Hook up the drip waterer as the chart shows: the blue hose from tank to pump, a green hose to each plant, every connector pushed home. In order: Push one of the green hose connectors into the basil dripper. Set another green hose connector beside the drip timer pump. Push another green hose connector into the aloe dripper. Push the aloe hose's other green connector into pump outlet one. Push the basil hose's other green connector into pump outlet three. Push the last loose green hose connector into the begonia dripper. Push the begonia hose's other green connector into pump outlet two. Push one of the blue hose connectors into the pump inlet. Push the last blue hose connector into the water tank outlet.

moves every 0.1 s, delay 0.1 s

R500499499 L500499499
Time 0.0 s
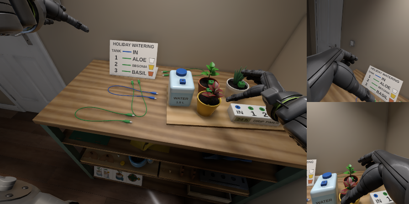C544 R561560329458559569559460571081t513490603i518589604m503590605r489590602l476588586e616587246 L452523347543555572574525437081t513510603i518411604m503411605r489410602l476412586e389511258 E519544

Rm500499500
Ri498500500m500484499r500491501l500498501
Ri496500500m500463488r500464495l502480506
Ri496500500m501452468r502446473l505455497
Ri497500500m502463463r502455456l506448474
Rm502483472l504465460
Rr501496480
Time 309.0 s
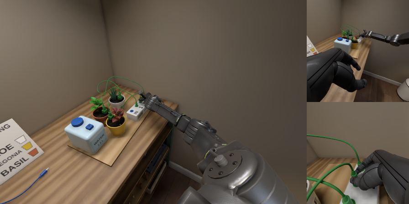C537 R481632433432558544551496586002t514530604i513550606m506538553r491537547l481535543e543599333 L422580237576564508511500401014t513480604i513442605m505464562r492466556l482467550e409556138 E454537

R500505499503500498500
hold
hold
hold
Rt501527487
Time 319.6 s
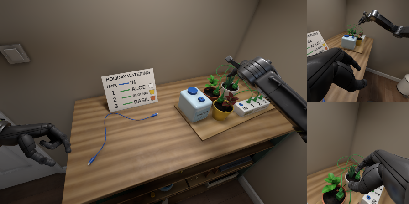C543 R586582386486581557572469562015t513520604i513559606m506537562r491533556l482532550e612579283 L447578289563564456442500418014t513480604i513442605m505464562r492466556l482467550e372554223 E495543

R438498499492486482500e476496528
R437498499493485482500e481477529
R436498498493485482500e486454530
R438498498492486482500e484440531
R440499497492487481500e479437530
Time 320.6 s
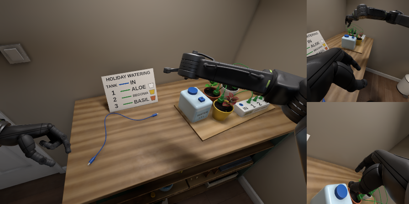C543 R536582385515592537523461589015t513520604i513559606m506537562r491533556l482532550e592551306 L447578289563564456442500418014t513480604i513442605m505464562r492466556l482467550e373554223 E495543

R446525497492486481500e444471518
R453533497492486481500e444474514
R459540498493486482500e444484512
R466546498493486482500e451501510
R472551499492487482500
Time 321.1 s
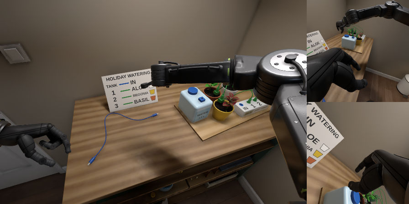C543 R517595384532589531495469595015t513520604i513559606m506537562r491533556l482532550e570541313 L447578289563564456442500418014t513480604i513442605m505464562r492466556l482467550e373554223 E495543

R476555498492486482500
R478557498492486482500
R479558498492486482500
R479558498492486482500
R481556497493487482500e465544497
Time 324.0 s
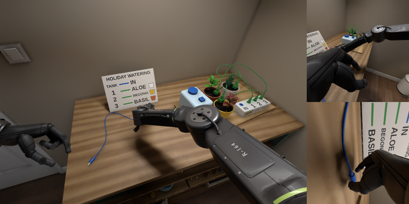C543 R502649384561573531455500589015t513520604i513559606m506537562r491533556l482532550e539578310 L447577289563564456442500418014t513480604i513442605m505464562r492466556l482467550e373554223 E495543

hold
R501501498
Rt500502501i500496500
Rt500507501i500494500
R501500499t500510501
Rt501506500i501493500
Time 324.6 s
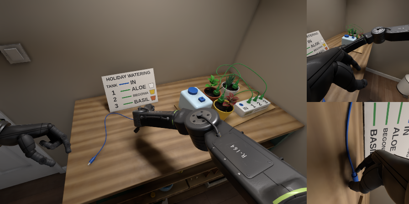C543 R502650384561573531455500589013t512521605i512557606m506537562r491533556l482532550e538580309 L447578289563564456442500418014t513480604i513442605m505464562r492466556l482467550e373554223 E495543

Rt501503499i501496499
Rt502513495i503484495m500500499r500500499
Rt503523491i505475490m500500497r500500497l500500498
R502497498t503527488i505472487
R502492498t504527487i506472486m500500497l501500498
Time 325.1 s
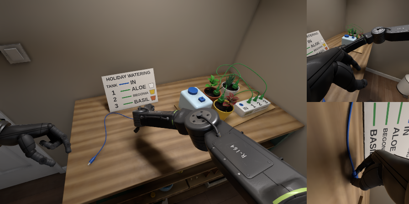C543 R502650384561573531455500589002t513530604i513551605m506537561r491533555l482532549e538580309 L447578289563564456442500418014t513480604i513442605m505464562r492466556l482467550e373554223 E495543

R502485499t503527487m500500497r500500498l501501498e509497503
R501479499t502520492i503480491r500500498
R501472499t501511496i502488496m500500497r500500498l500500498
R501469499t501509497i500490497r500500498l500500498
R501475499t503508498i497491497m500500498r500500498
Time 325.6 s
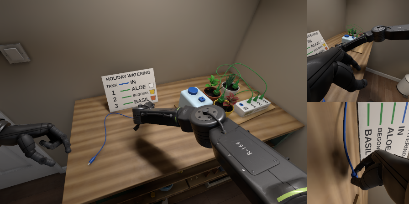C543 R502644384561573531455500589001t511530604i517550606m506537557r492533551l483533546e542578310 L447577289563564456442500418014t513480604i513442605m505464562r492466556l482467550e373554223 E495543

Rt504510497i500490496m500500498r500500498l500500498
Rt503508498i501492497r500501498l500501499
Rt502508498i501493498
Ri501492498
Rt500510497i501491497r500501499l500501499
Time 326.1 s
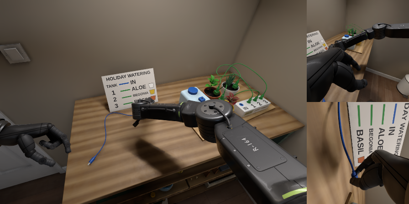C543 R502638384561573531455500589003t513529605i513551605m506537554r492534549l482534544e544574312 L447577289563564456442500418014t513480604i513442605m505464562r492466556l482467550e373554223 E495543

Rt500509497
Rt500508497i501491497r500501499
Ri501492498r500501500
R505495495
R510489488t501510497i502490497
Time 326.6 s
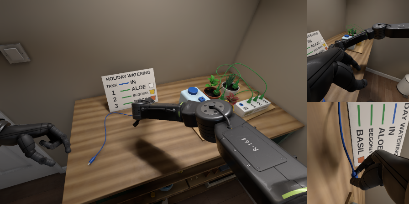C543 R502638384561573531455500589003t513529604i513551605m506537554r492535548l482535543e544574312 L447577289563564456442500418014t513480604i513442605m505464562r492466556l482467550e373554223 E495543

R519480479501502503500r500501499
R527473471503506508500t501510497i502489496m500501499e548481505
R536469464505510513500t501512496i502488495e555471504
R542469460506512517500t501514496i502486495e555462502
R547472457507514519500t501517494i502484494e554456498
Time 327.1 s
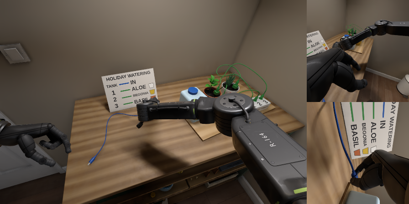C543 R509631376557576530459494591003t513529604i514550605m506538553r492536547l482535543e559569314 L447578289563564456442500418014t513480604i513442605m505464562r492466556l482467550e373554223 E495543

R550475456507515520500t502522491i503479491e549449495
R553478456506516520500t503523490i504477490e544445490
R555480457506516520500t503521492i504479491e541446486
R558482461506516520500t503519492i503480491e542454481
R561483465506516520500t503518493i503482492e550467474
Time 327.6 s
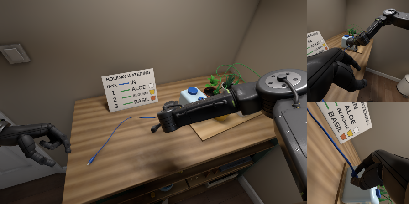C543 R527621360540586530481476595002t512530604i514550605m506538553r492536547l482535543e579549312 L447578289563564456442500418014t513480604i513442605m505464562r492466556l482467550e373554223 E495543

R564486471506516520500t502516494i503483494e560482466
R567488477506515520500t502515494i503485494e566494457
R568490484506515520500t502515495e571509447
R569492490507515520500t502514495i501486494e573523436
R570493495507515520500t503513495i501486495e566533429
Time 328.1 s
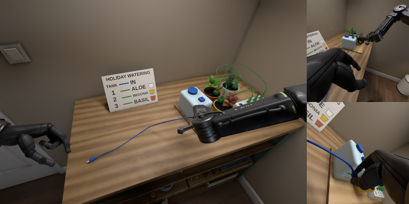C543 R552616349521592532508466594002t512529604i514550605m506538553r492536547l482535543e603542297 L447577289563564456442500418014t513480604i513442605m505464562r492466556l482467550e373554223 E495543

R571494498508515520500t503515495e558535424
R572494502508515520500t503517494i503484494e545531426 Le500499501
R572493506508515519500t503518493i503483493
R571494510508515519500t502512496i502488496
R569494513508515519500t502507498i501493498
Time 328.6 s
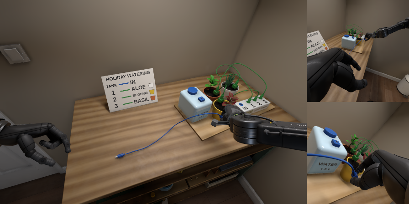C543 R579614350502593538537464586002t513530604i513550605m506538553r492536547l482535543e625554269 L447577289563564456442500418014t513480604i513442605m505464562r492466556l482467550e372554223 E495543

R567495517508515520500t501508498i501492498
R566495521508515520500m500500501
R564495525508515520500t501510497i501490497
R561495528508515519500
R557496534508515519500m500500499
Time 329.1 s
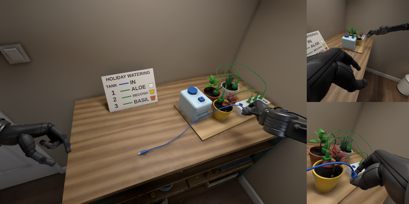C543 R605612358486586548563470572003t513529605i513551606m506538553r492536547l482535543e629556256 L447577289563564456442500418014t513480604i513442605m505464562r492466556l482467550e372554223 E495543

R551495541509515520500
R543496548509515520500e489498538
R535497554508515520500e483497548
R524500557508515519500
R514504557507514517500t502509497i502491497
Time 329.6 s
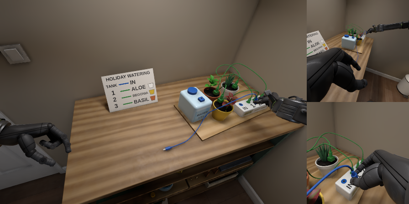C543 R625611375474575561582484554003t513529605i513551606m506538552r492536547l482535543e626555266 L447578289563564456442500418014t513480604i513442605m505464562r492466556l482467550e372553223 E495543

R505512548506511513500i501492497m499500501
R499521533
R497522518t502511497i501491497
R496516507501502501500t502515495i502486495
R497508502t502518493i503483493
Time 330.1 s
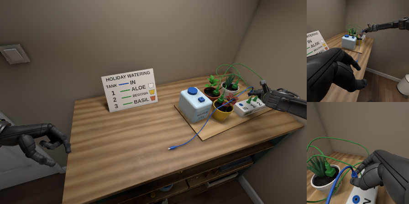C543 R629616392471566570590496542003t513529604i513551605m505538553r492536547l482535543e617560282 L447578289563564456442500418014t513480604i513442605m505464562r492466556l482467550e372553222 E495543

Rt502513496i502487496m500500499
Rt501508498i501492498
hold
Rm500500501
Rt501507498i501493498r500500501l500500501
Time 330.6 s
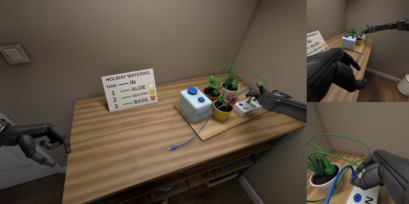C543 R628618393471565570591496541003t513529605i513551606m505538552r492536547l482535543e616561284 L447578289563564456442500418014t513480604i513442605m505464562r492466556l482467550e372553223 E495543

R499499499t501506498i501494498m500499502r500499502
R498498499t501505498i501495498m500499502l501499502
Rm500499503r500499502
Rt501506498
Rt502510497i501491497m500500501
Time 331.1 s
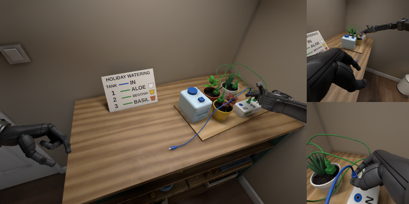C543 R628618393471565570591496541003t512528604i513551605m505537555r492535549l482534545e616561284 L447578289563564456442500418014t513480604i513442605m505464562r492466556l482467550e372553223 E495543

Rt502513496i502488496m500501499r500500499l500501499
Rt502514496i502487496m500500498r500501498
R499501498499499500500m500500498
R496509497497495501500m500500498l500500499
R493518495495491502500t502512496i502488496r499501499
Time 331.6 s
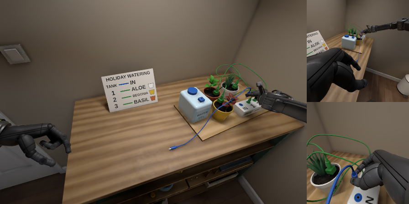C543 R628618393471565570591496542002t513529604i513551605m505537554r492536548l482535544e616561284 L447578289563564456442500418014t513480604i513442605m505464562r492466556l482467550e372553223 E495543

R493522495495492502500t501510497i501489497m500501499
R495521496t501509497i501491497
R498516498t501508497
R499512499t501507498i501492498r500499500
Rt501507498i501494498m500500501
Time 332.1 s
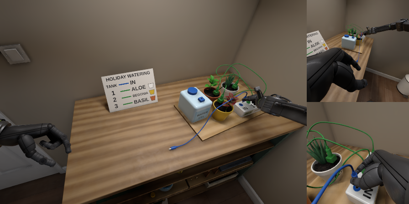C543 R626626392464568564587500549003t513529604i513551606m505538553r491537548l482535543e614563286 L447578289563564456442500418014t513480604i513442605m505464562r492466556l482467550e372553223 E495543

Ri501493498r500499501l500500501
Rm500499502
hold
hold
R500502498
R500504498
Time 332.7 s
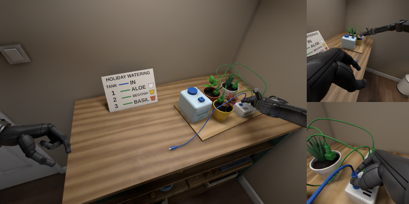C543 R626628392464568564587500549003t513529604i513551606m505537555r491535549l482535544e613564286 L447578289563564456442500418014t513480604i513442605m505464562r492466556l482467550e372553223 E495543

R499505498
R499505499
R500505499
R500504499
R500502498
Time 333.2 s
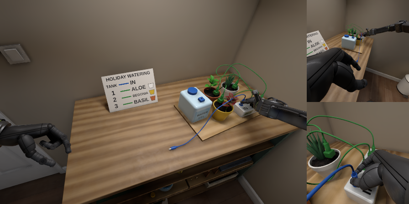C543 R626630392464568564587500549003t513529605i513551606m505537555r491535549l482535544e613566286 L447578289563564456442500418014t513480604i513442605m505464562r492466556l482467550e372553223 E495543

hold
R500501498
Rt501510497i502491497m500501499
Rt501511496i502489496r500501499l500500499
Rt501517494i502484494
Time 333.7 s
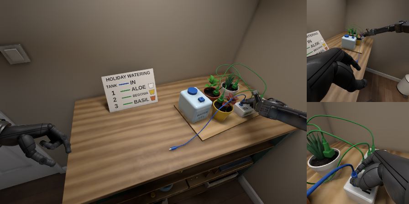C543 R626630392464568564587500549003t513529604i514550605m505537554r491535549l481535544e613567286 L447578289563564456442500418014t513480604i513442605m505464562r492466556l482467550e372554223 E495543

Rt502525489i504477489
Rt503528487i505474487m500500499
Rt503528486i505473486
Rr500500499
hold
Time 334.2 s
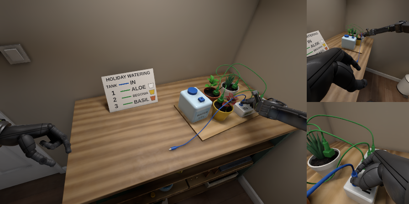C543 R626630392464568564587500549001t513530604i514550605m505538553r491536548l481535543e613567286 L447578289563564456442500418014t513480604i513442605m505464562r492466556l482467550e372554223 E495543

R500500499i505472485
hold
Rt503526487i505473486
R500502499t503527486i505472485
R499503498501500499500
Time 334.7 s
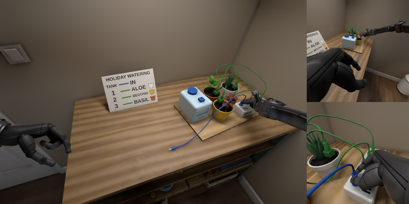C543 R626630392464568564587500549001t513530604i513550605m505538553r491536547l481535543e613567286 L447578289563564456442500418014t513480604i513442605m505464562r492466556l482467550e372554223 E495543

R499504498
R499505499
hold
hold
hold
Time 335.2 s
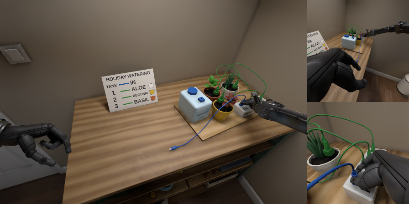C543 R626631392465568564587498549001t513531604i514550605m505538553r491536547l481535543e613568286 L447578289563564456442500418014t513480604i513442605m505464562r492466556l482467550e372554223 E495543

R500502499
hold
hold
R500503499500500499500
R500504500501500497500
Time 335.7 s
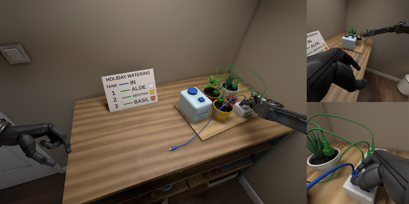C543 R626631392465568565587498549001t513531604i514550605m505538553r491536547l481535543e613568286 L447578289563564456442500418014t513480604i513442605m505464562r492466556l482467550e372554223 E495543

R499505500
R499506500501500498500
hold
hold
hold
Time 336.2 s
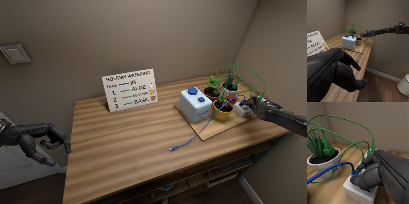C543 R626632392467568566587495549001t514531604i514550605m505538553r491536547l481535543e613570286 L447578289563564456442500418014t513480604i513442605m505464562r492466556l482467550e373554224 E495543

hold
R500506500500499499500
R500507500501499498500
hold
R500506499500500499500
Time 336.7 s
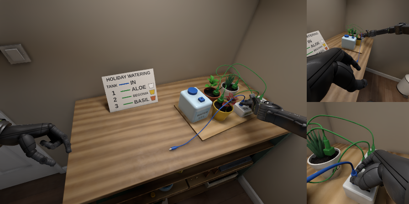C543 R626632392467568566587493549001t515531604i514550605m505538553r491536547l481535543e613571286 L447578289563564456442500418014t513480604i513442605m505464562r492466556l482467550e373554224 E495543

R501506500t500526488
hold
hold
hold
hold
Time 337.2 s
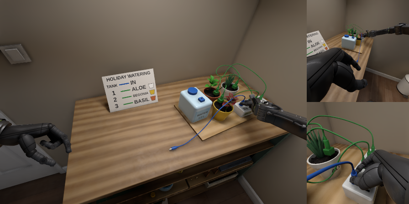C543 R626632392468568566587493549001t515530604i514550605m505538553r491536547l481535543e613572286 L447578289563564456442500418014t513480604i513442605m505464562r492466556l482467550e373554224 E495543

hold
R500507500500500499500
R500508500e499511498
R500510500500500498500
R500511500500500499500
hold
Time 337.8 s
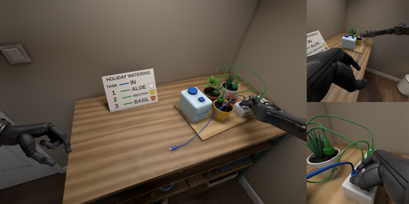C543 R626633392469568567587492549001t515530604i514550605m505538553r491536547l481535543e613573285 L447578289563564456442500418014t513480604i513442605m505464562r492466556l482467550e373554224 E495543

hold
hold
hold
hold
Rt498526487
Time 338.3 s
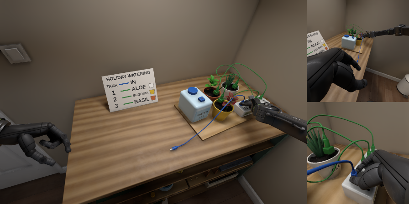C543 R626633392469567567587491549001t516531604i514550605m505538553r491536547l481535543e613574285 L447577289563564456442500418014t513480604i513442605m505464562r492466556l482467550e373554224 E495543

hold
hold
hold
hold
hold
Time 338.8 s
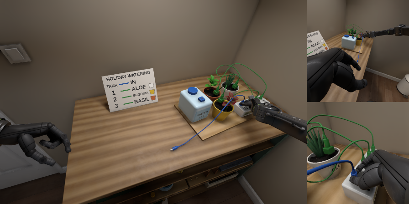C543 R626633392469567567587491549001t516531604i514551605m505538553r491536547l481535543e613574285 L447577289563564456442500418014t513480604i513442605m505464562r492466556l482467550e373554224 E495543

hold
hold
Rt497525487i505471484
hold
R500506500499500501500t496522490i504473487
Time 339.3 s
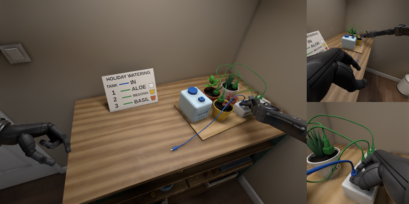C543 R626633392469567567587491549001t516531604i514551605m505538553r491536547l481535543e613574285 L447577289563564456442500418014t513480604i513442605m505464562r492466556l482467550e373554224 E495543

R500504500498500503500t496520491i504475488
R501502499496500505500t496519492i504476489
R501501499495499506500t495518493i503477490
R501499498496500506500t495517493i503478490
R501498498i503479491
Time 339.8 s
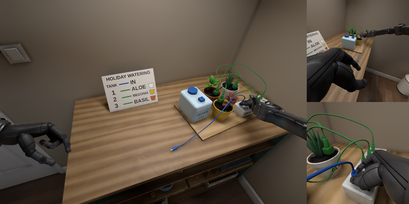C543 R626632392466568565587496549002t514530604i514551605m505538553r491536547l481535543e613572285 L447577289563564456442500418014t513480604i513442605m505464562r492466556l482467550e373554224 E495543

Rt497516494i502480492
Rt497516494
Rt499510497i503488496
R500501497t500502499i501498499
Rt501500500i501501500
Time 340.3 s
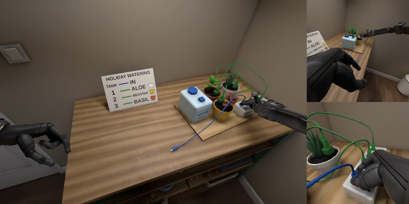C543 R626632391464568564587500549003t512529604i513551606m505538553r491536547l481535543e613569285 L447577289563564456442500418014t513480604i513442605m505464562r492466556l482467550e372553223 E495543

Rt500499500i500501500
Rt500498500i500501500
Rt500497500i500502500
Rt500496500i500503500
Rt500497500
Rt500498500m500499504r500500502l501499503
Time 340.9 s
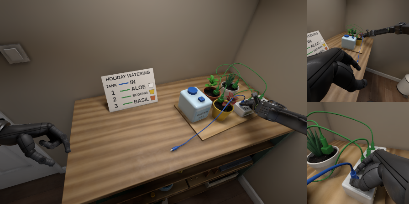C543 R626632391464568564587500549008t513526604i514554606m505538553r491536547l481535543e613570285 L447577289563564456442500418014t513480604i513442605m505464562r492466556l482467550e372553223 E495543

Rt500498500i499500500m500500505r500500503
R501498498m500500505r500497504l501498503
R503495493m500500505r500498505l500499504
R507490487t500497500i500502499m500499504r500499503
R510482480m500499503r500500502
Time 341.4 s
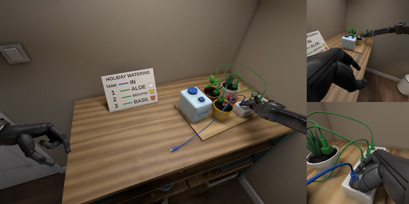C543 R626632391464568564587500549011t513523604i513556606m505537558r491534551l482533547e614569284 L447577289563564456442500418014t513480604i513442605m505464562r492466556l482467550e372553223 E495543

R512473478i500502500m500500502r500500502l501500501
R510460480l501500501
R507450485r500500502
R503442491
R501440495
